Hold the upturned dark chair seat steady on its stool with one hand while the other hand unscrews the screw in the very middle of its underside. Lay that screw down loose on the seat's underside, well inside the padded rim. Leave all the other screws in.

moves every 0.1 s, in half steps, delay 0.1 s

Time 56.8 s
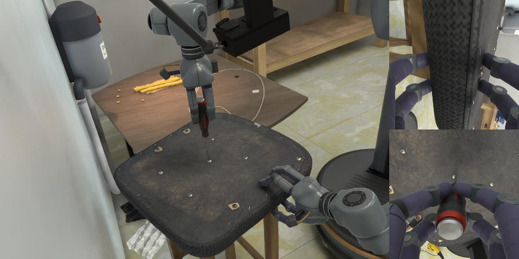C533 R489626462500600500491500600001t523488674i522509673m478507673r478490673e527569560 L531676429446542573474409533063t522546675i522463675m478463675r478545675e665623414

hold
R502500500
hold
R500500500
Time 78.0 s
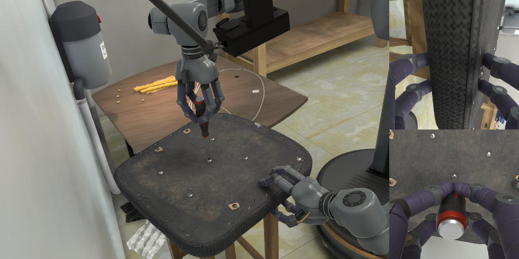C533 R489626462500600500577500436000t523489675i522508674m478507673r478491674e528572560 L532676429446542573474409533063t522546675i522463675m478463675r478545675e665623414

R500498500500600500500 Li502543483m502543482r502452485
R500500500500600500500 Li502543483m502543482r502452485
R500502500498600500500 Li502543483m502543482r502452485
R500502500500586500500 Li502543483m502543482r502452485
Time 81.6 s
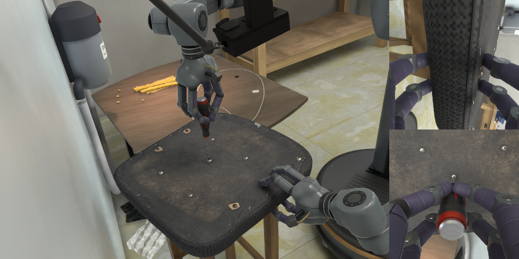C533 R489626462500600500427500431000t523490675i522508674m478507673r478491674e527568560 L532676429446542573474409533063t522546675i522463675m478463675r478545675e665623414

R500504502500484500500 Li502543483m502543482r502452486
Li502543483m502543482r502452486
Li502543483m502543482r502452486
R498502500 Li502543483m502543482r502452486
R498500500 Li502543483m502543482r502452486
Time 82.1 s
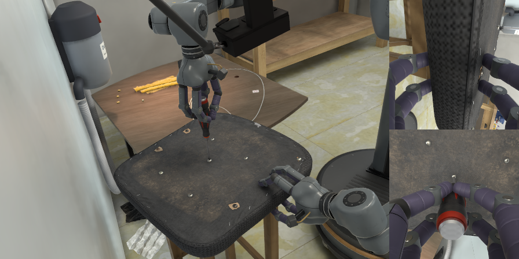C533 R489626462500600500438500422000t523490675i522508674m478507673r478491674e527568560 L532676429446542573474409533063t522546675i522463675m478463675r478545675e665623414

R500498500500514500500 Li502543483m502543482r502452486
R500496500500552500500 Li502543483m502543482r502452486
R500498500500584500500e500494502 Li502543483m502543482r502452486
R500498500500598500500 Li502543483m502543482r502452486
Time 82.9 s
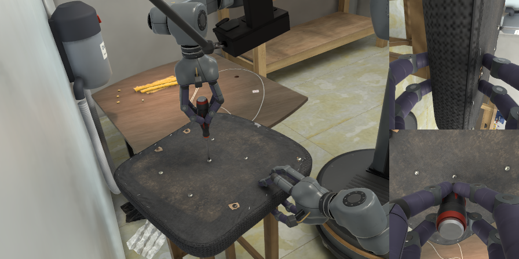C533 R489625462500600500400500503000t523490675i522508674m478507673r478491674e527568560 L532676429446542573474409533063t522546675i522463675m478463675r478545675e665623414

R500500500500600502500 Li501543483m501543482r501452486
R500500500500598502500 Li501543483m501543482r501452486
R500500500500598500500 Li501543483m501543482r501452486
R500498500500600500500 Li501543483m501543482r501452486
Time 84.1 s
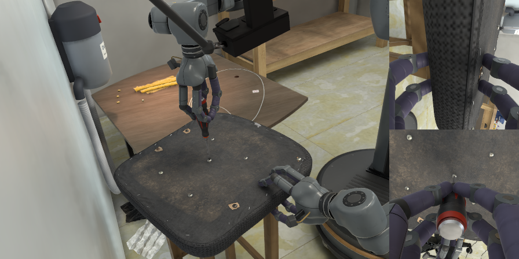C533 R489625462500600500567500574000t523490675i522508674m478507673r478491674e528571560 L532676429446542573474409533063t522546675i522463675m478463675r478545675e665623414

R500498500500600500500 Li501543483m501543482r501452486
R500500500500600500500 Li501543483m501543482r501452486
R500498498500600500500
R500500500500598500500
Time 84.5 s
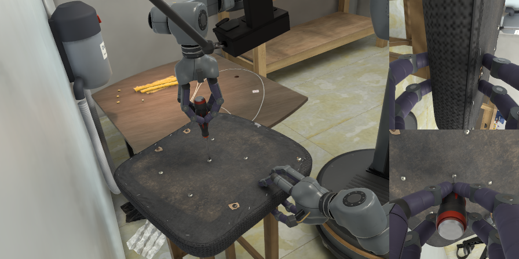C533 R489625462500600500600500508000t523490675i522508674m478507673r478491674e528571560 L532676429446542573474409533063t522546675i522463675m478463675r478545675e665623414

R500500500500598500500
R500500500500600500500
R500498498500600500500
R500498500500600500500
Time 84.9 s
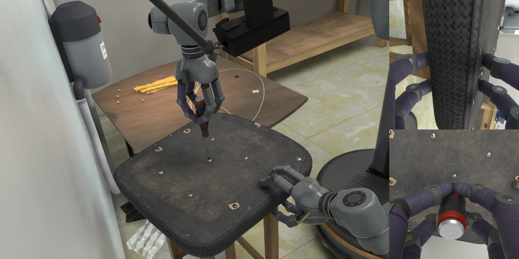C533 R489626462500600500578500437000t523490675i522508674m478507673r478491674e528572560 L532676429446542573474409533063t522546675i522463675m478463675r478545675e665623414

R500498500500600500500
R500500500498600500500
R500502500500600500500
R500504502500560500500
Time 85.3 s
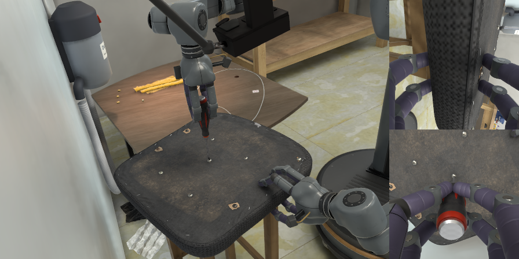C533 R489625461500600500513500401000t523490675i522508674m478507673r478491674e528573559 L532676429446542573474409533063t522546675i522463675m478463675r478545675e665623414

R500502500500482500500e500494504
R500502500500422500500
R500504500500402500500
R500504500500400500500
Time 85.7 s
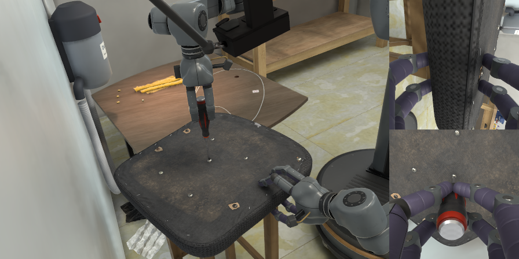C533 R489626462500600500514500401000t523490675i522508674m478507673r478491674e528573559 L532676429446542573474409533063t522546675i522463675m478463675r478545675e665623414

R500502500500400500500
R500502500500400500500
R500502500500400500500
R500502500500400500500
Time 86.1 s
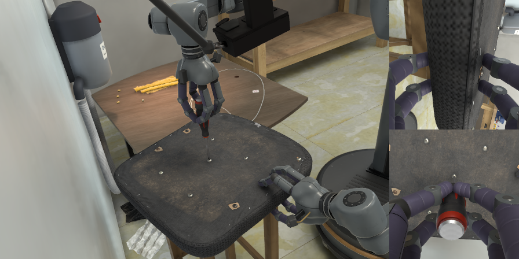C533 R489626462500600500579500438000t523490675i522508674m478507673r478491674e528572559 L532676429446542573474409533063t522546675i522463675m478463675r478545675e665623414

R500502500500400500500
R500502500500400500500
R500504500500400500500
R500504500500400500500t500510496i499485493m499487494r499514494
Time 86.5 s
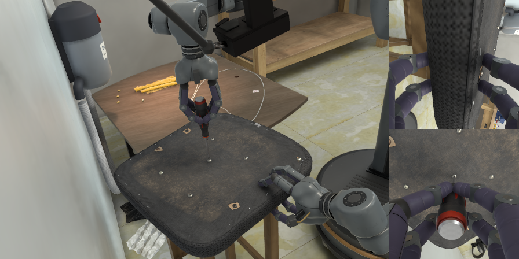C533 R489626462500600500600500509000t523490675i522508674m478507673r478491674e528571560 L532676429446542573474409533063t522546675i522463675m478463675r478545675e665623414

R500502500500400500500
R500502500500400498500
R500502500500400498500t499510496i499484493m499486494r499515494
R500502500500400500500
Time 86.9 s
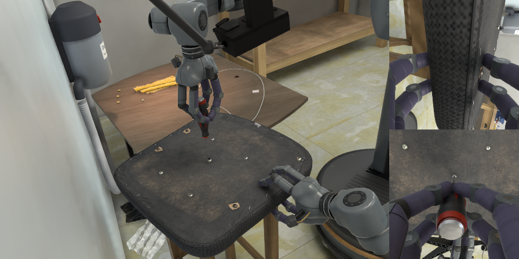C533 R489626462500600500566500576000t524490675i522508674m478507673r478491674e527571560 L532676429446542573474409533063t522546675i522463675m478463675r478545675e665623414

R500504500500400500500
R500504500500402500500i499483492m499486494r499516493
R500504500500402500500e500492504
R500504500500400500500
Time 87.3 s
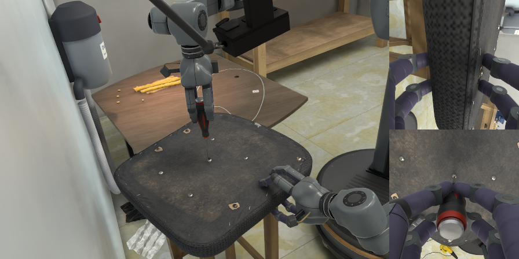C533 R489626462500600500496500600000t524490675i522508674m478506674r478490674e527570560 L532676429446542573474409533063t522546675i522463675m478463675r478545675e665623414

R500504502500400500500
R500504500500400500500
R498504500500400500500
R498504500500400500500
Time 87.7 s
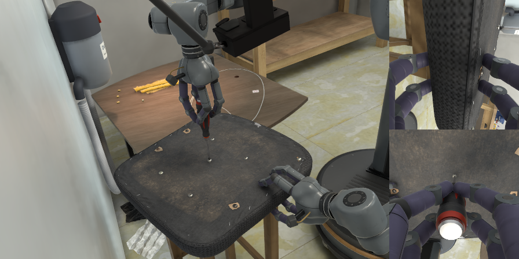C533 R489625462500600500428500570000t524490675i522508674m478506674r478490674e527569560 L532676429446542573474409533063t522546675i522463675m478463675r478545675e665623414

R500504500500400500500
R500504502500400500500
R498504502500400500500
R498504500500402500500
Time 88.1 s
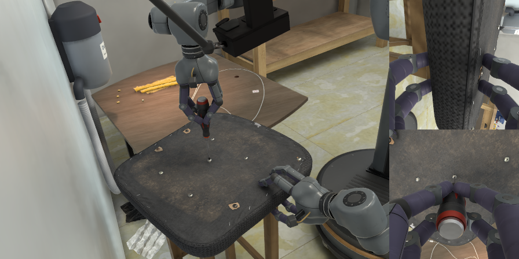C533 R489625462500600500400500501000t524490675i522508674m478506674r478490674e527569560 L532676429446542573474409533063t522546675i522463675m478463675r478545675e665623414

R500504500500402500500
R500504500500400500500
R500504500500426500500
R500504500500468500500
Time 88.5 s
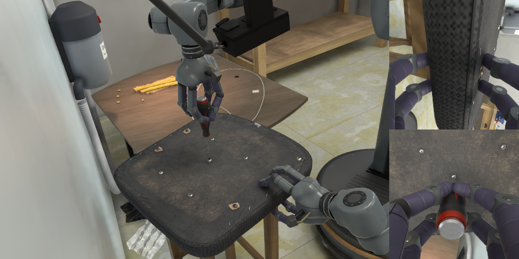C533 R489625462500600500427500432000t524490675i522508674m478506674r478490674e527568560 L532676429446542573474409533063t522546675i522463675m478463675r478545675e665623414

hold
R498504502500500500500
hold
hold
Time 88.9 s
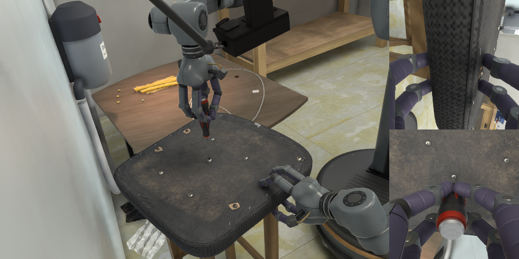C533 R489625462500600500438500422000t524490675i522508674m478506674r478490674e527568560 L532676429446542573474409533063t522546675i522463675m478463675r478545675e665623414

R500502500
R500498500
R500496500500528500500
R500498500500568500500
R500498500500592500500e500498500
R500498500500600500500
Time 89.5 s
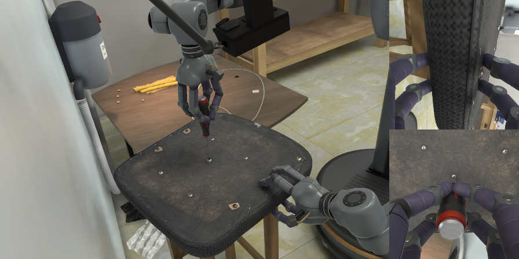C533 R489625462500600500421500439000t524490675i522508674m478506674r478490675e527568560 L532676429446542573474409533063t522546675i522463675m478463675r478545675e665623414

R500498500500600500500
R500500500500600500500
R500500500500600500500
R500498500500598500500
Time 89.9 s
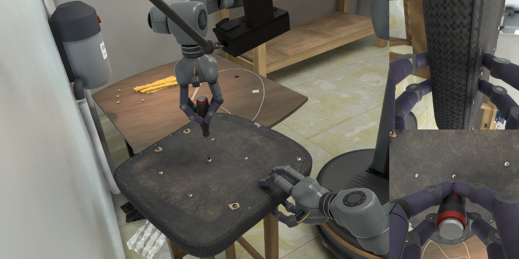C533 R489625462500600500401500511000t524490675i522508674m478506674r478490675e527568560 L532676429446542573474409533063t522546675i522463675m478463675r478545675e665623414

R500498498500598500500
R500498498500600502500
R500500500500600502500
R500500502500598500500e500498502
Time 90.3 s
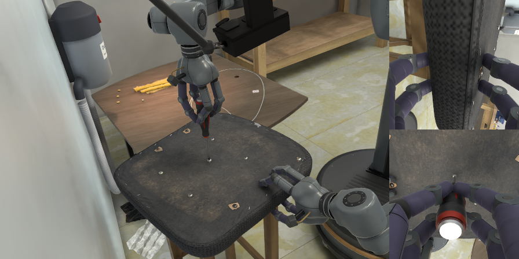C533 R489625461500600500435500576000t524490675i522508674m478506674r478490675e527569560 L532676429446542573474409533063t522546675i522463675m478463675r478545675e665623414

R500500502500600500500
R500498500500600500500
R500498500500600500500
R500500500500600500500
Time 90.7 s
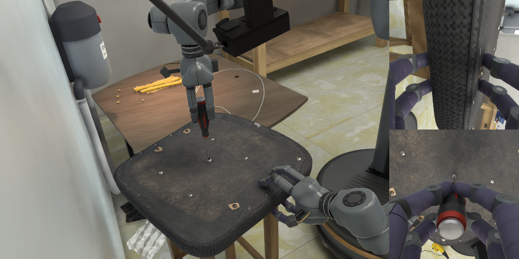C533 R489625462500600500505500600000t524490675i522508674m478506674r478490675e527570560 L532676429446542573474409533063t522546675i522463675m478463675r478545675e665623414

R502500500500598500500
R502500500500598500500
R500498500500600500500
R500498500502600500500
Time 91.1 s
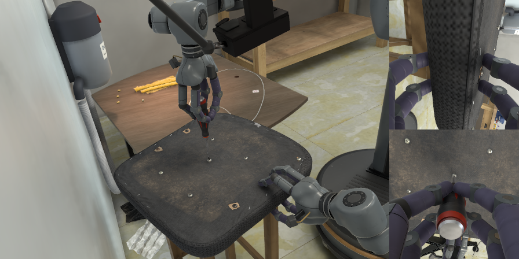C533 R489625462500600500572500569000t524490675i522508674m478506674r478490675e527571560 L532676429446542573474409533063t522546675i522463675m478463675r478545675e665623414

R500498500502600500500
R500500498500600500500e500498500
R500500500500598500500
R500498500500598500500
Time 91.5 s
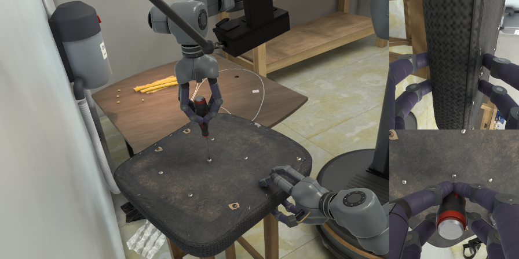C533 R489625462500600500600500500000t524490675i522508674m478506674r478490675e527571560 L532676429446542573474409533063t522546675i522463675m478463675r478545675e665623414

R500500500500600500500
R500500500500600500500
R500498500500600500500
R500498500500600500500
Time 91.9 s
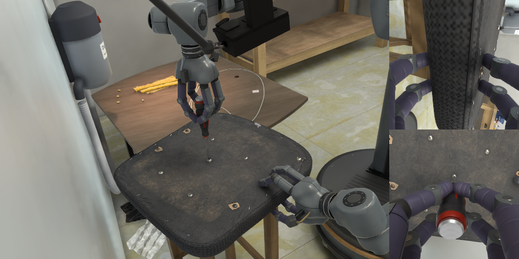C533 R489625462500600500573500431000t524490675i522508674m478506674r478490675e528572559 L532676429446542573474409533063t522546675i522463675m478463675r478545675e665623414

R502500500500600500500
R502500500500598500500
R500502500500594500500
R500504500500532500500
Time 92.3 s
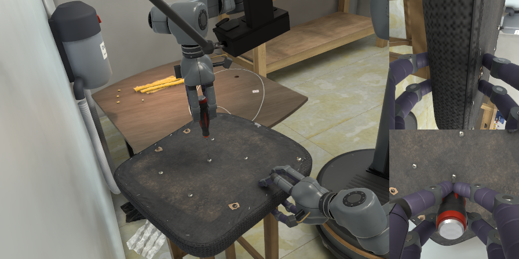C533 R489625462500600500497500400000t524490675i522508674m478506674r478490675e528574559 L532676429446542573474409533063t522546675i522463675m478463675r478545675e665623414

R500502500498452500500
R500502500498410500500
R500504502500400500500
R500504500500400500500
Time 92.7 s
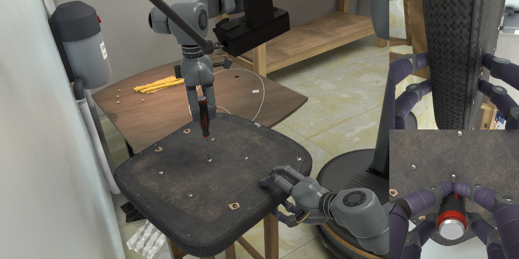C533 R489625462500600500522500402000t524490675i522508674m478506674r478490675e528573560 L532676429446542573474409533063t522546675i522463675m478463675r478545675e665623414

R500502500500400500500t498510496i500484493m500486493
R500502500500400500500
R500504500500400500500e498492500
R500504500500400500500
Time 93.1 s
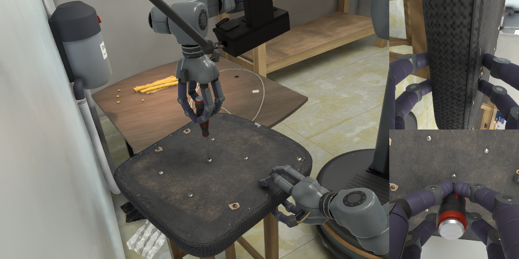C533 R489625462500600500583500445000t523490676i522508674m478506674r478490675e528572560 L532676429446542573474409533063t522546675i522463675m478463675r478545675e665623414

R498502500500400500500
R498504500500400500500
R500504500500400500500
R500502500500400500500
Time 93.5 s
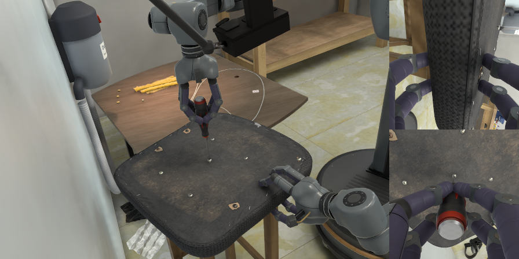C533 R489625462500600500599500517000t523490676i522508674m478506674r478490675e527571560 L532676429446542573474409533063t522546675i522463675m478463675r478545675e665623414

R500502500500400500500
R500504500500400500500
R500504500500400500500
R500502500500400500500
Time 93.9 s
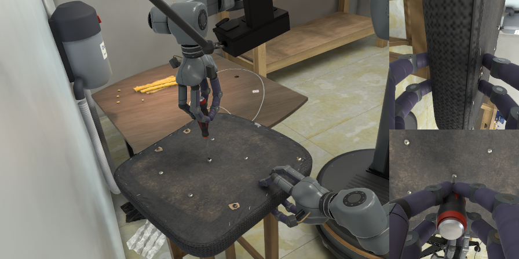C533 R489625462500600500559500580000t523490676i522508674m478506674r478490675e527571560 L532676429446542573474409533063t522546675i522463675m478463675r478545675e665623414

R500504502500400500500
R500504502500400500500 Lt501469492i499543483m499543481r499452486
R500502500500402500500
R498504500500402500500
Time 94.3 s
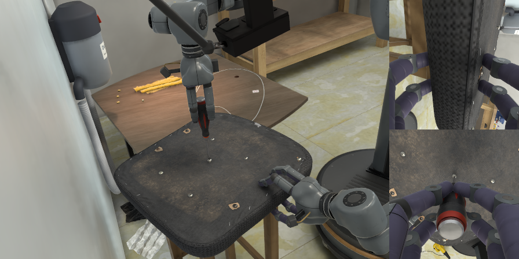C533 R489625462500600500487500599000t523490676i522508674m478506674r478490675e527570560 L532676429446542573474409533063t522546675i522463675m478463675r478545675e665623414

R498504500500400500500e498492498
R500502500500400500500
R500502500500400500500
R498504502500400500500
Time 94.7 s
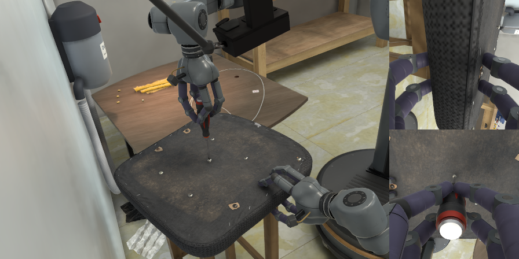C533 R489625462500600500423500564000t523490676i522508674m478506674r478490675e527569560 L532676429446542573475409533063t523546675i522463675m478464675r478545675e665623414

R498504502500400500500
R500502500500400500500
R500504500500400500500
R500504500500400500500
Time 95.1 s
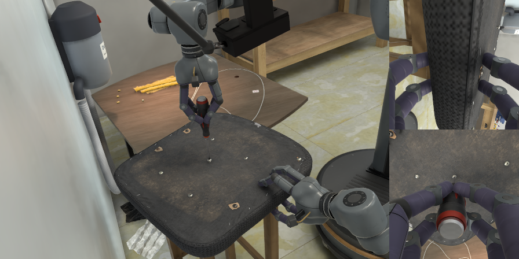C533 R489625462500600500400500493000t523490676i522508674m478506674r478490675e527568560 L532676429446542573475409533063t523546675i522463675m478464675r478545675e665623414

R498502500500402500500
R498504500500408500500
R498504500500442500500
hold
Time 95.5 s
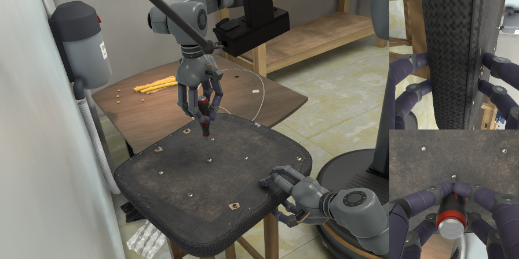C533 R489625462500600500435500424000t523490676i522508674m478506674r478490675e527568560 L532676429446542573475409533063t523546675i522463675m478463675r478545675e665623414

R500504500500498500500
hold
hold
R500500500
R500498500500508500500
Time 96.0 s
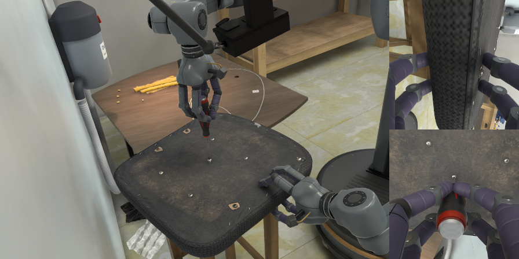C533 R489625462500600500438500422000t523490676i522508674m478506674r478490675e527568560 L532676429446542573475409533063t523546675i522463675m478464675r478545675e665623414

R500498500500542500500
R500498500500580500500
R500498500500598500500
R500498500500600500500e500494502
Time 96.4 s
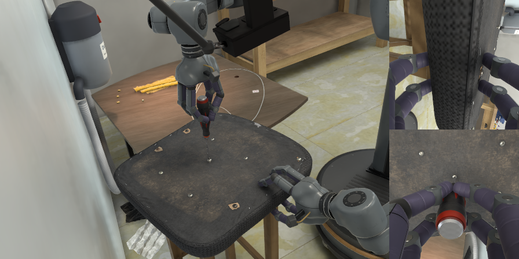C533 R489625462500600500412500453000t523490676i522508674m478506674r478490675e527568560 L532676429446542573475409533063t523546675i522463675m478464675r478545675e665623414

R500498500500600500500
R498498500500600500500
R500498500500600500500
R500500500500600500500
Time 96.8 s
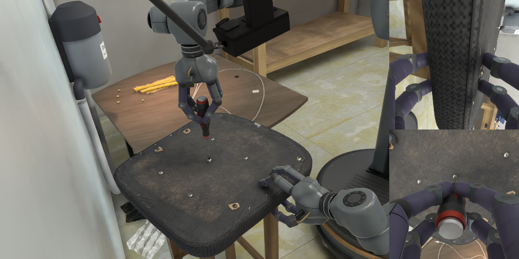C533 R489625462501600500404501527000t523490676i522508674m478506674r478490675e527568560 L532676429446542573475409533063t523546675i522463675m478464675r478545675e665623414

R500500500502598500500
R500500500502598500500
R500498500500600502500
R502498500500600502500
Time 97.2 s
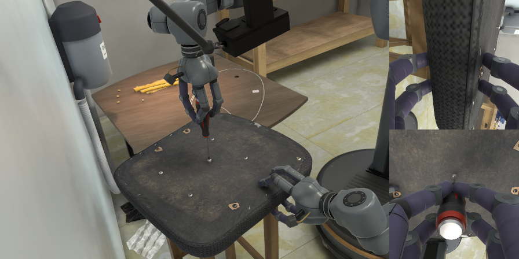C533 R489625462500600500448500586000t523490676i522508674m478506674r478490675e527569560 L532676429446542573475409533063t523546675i522463675m478464675r478545675e665623414

R500498500500600500500
R500500500500600500500
R500500500500600500500
R500500500500598500500
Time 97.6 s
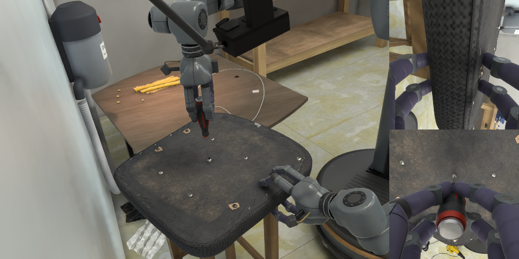C533 R489625462500600500522500598000t523490676i522508674m478506674r478490675e527570560 L532676429446542573475409533063t523546675i522463675m478464675r478545675e665623414

R500500500500598500500
R502500500500600498500
R502498500500600498500
R500498500500600500500e500496502
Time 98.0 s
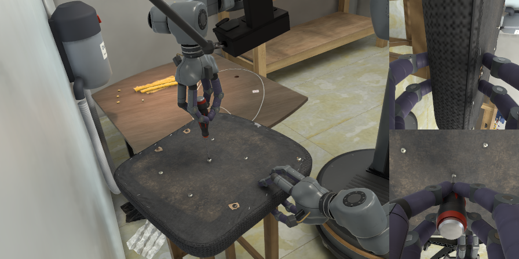C533 R489625462500600500583500556000t523490676i522508674m478506674r478490675e527571560 L532676429446542573475409533063t523546675i522463675m478464675r478545675e665623414

R500498498500600500500
R500498500500600500500
R500500500500598500500
R500500500500598500500
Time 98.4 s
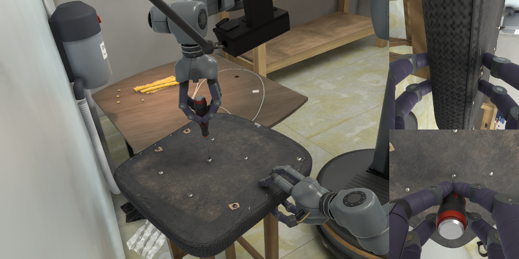C533 R489625462500600500599500483000t523490676i522508674m478506674r478490675e527571560 L532676429446542573475409533063t523546675i522463675m478464675r478545675e665623414

R500500500500600500500
R500500500500600500500
R500498500500600500500
R500498500500600500500
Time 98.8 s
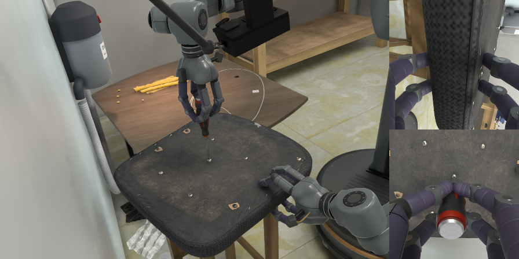C533 R489625462500600500560500420000t523490676i522508674m478506674r478490675e528572560 L532676429446542573475409533063t523546675i522463675m478464675r478545675e665623414

R500500500500600500500
R500502500500600500500
R500502500498574500500
R500502500498498500500
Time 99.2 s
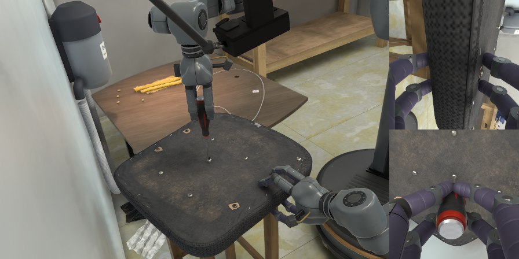C533 R489625462500600500491500400000t523490676i522508674m478506674r478490675e528573559 L532676429446542573475409533063t523546675i522463675m478464675r478545675e665623414

R500504500500430500500
R500504500500404500500
R500504500500400500500
R500504500500398500500
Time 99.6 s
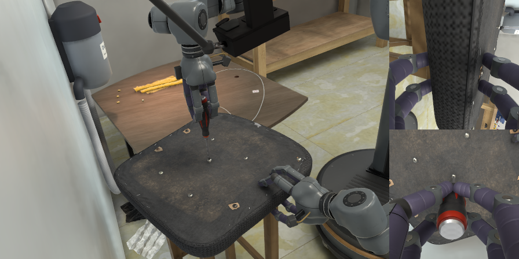C533 R489625462500600500538500407000t523490676i522508674m478506674r478490675e528573559 L532676429446542573475409533063t523546675i522463675m478464675r478545675e665623414

R500504500500398500500
R500504500500400500500
R500504500500400500500e498490500
R500504500500400500500
